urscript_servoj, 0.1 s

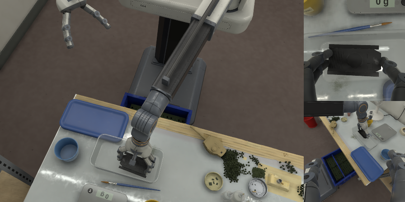R joints 35 108 5 49 -101 8, 491 -259 357, 44 60 -67, 84 -53 8, 126, tips 0 -75 146, 12 74 147, -12 74 147. L joints -14 82 270 -2 -65 100, 782 -8 57, 29 -4 -96, -9 -100 1, 96, tips 0 59 146, 12 -51 147, -12 -58 147. Torso joints 632. Camera 1039 67 1039, -47 -7 -88, -27 96 6
servoj([0.6153, 1.8792, 0.005, 0.8596, -1.7562, 0.1373]) # right
rq_move(0) # right
set_thumb([0.000, -0.075, 0.146]) # right
set_index([0.012, 0.074, 0.147]) # right
set_middle([-0.012, 0.074, 0.147]) # right
servoj([-0.2494, 1.4250, 0.270, -0.0397, -1.1333, 1.7468]) # left
rq_move(61) # left
set_thumb([0.000, 0.059, 0.146]) # left
set_index([0.012, -0.051, 0.147]) # left
set_middle([-0.012, -0.058, 0.147]) # left
set_torso([0.632])

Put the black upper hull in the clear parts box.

servoj([-0.2501, 1.3897, 0.273, -0.0411, -1.0959, 1.7501]) # left
rq_move(91) # left
set_thumb([0.000, 0.033, 0.146]) # left
set_index([0.012, -0.037, 0.147]) # left
set_middle([-0.012, -0.034, 0.147]) # left
